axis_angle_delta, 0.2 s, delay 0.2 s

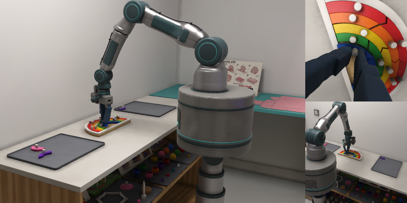R 572 -182 811, -1 0 -100, 65 -76 -1, 10. Base. Camera 113 1530 1332, 11 -97 -23, -99 -12 2

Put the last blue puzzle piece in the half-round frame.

position: 0.0 0.0 -0.3; gripper: 0.8
base: 0.0 0.0 0.0
